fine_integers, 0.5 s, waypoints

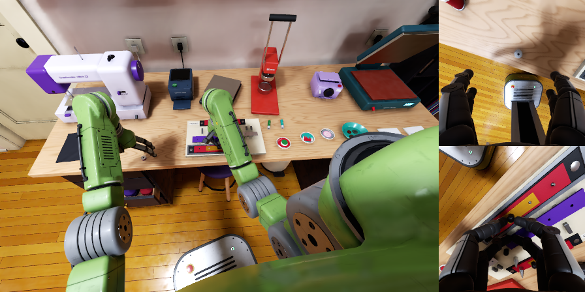R 507 -199 43, 6 -9 -99, 85 53 0, 10, tips 17 -14 146, 18 11 145, -18 8 144, -18 -8 144. L 535 146 95, 0 0 -100, 0 -100 0, 126, tips 18 74 147, 18 -74 147, -18 -74 147, -18 74 147. Camera 99 -27 688, 51 -21 -84, -37 -93 0
50703,-19921,4257,14797,26660,-713,953,1738,-1429,14635,1843,1124,14458,-1842,769,14416,-1842,-800,14448,53500,14619,9464,-31408,-3,38,12610,1842,7400,14657,1842,-7407,14654,-1842,-7407,14654,-1842,7408,14654

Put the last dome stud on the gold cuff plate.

52057,-22275,6906,5048,29814,-311,1514,1853,-1602,14658,1842,1536,14646,-1842,1601,14610,-1842,-1571,14642,53512,14568,9394,-31404,4,37,12610,1842,7401,14657,1842,-7407,14654,-1842,-7407,14654,-1842,7408,14653
